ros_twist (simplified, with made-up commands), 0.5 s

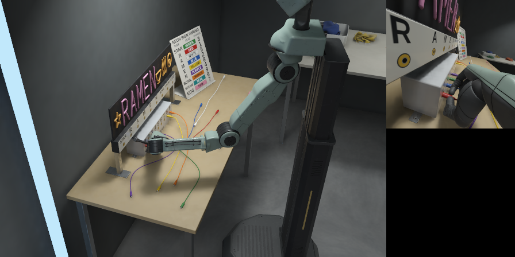R 699 -63 899, 38 -33 -86, -29 -93 22, 0, tips 22 41 129, 25 66 131, 8 53 79, -14 50 70. Base. Camera 323 1687 2305, 7 -81 -59, -100 -9 0

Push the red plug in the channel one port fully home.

twist: {linear: {x: 0.010, y: -0.006, z: 0.004}, angular: {x: 0.00, y: 0.00, z: 0.00}}
gripper: {position: 0.000}
thumb: {thumb_x: 0.003, thumb_y: 0.017, thumb_z: -0.008}
index: {index_x: 0.004, index_y: -0.016, index_z: -0.009}
middle: {middle_x: 0.000, middle_y: 0.002, middle_z: -0.005}
ring: {ring_x: 0.000, ring_y: 0.004, ring_z: -0.004}
cmd_vel: {linear: {x: 0.000, y: 0.000}, angular: {z: 0.000}}
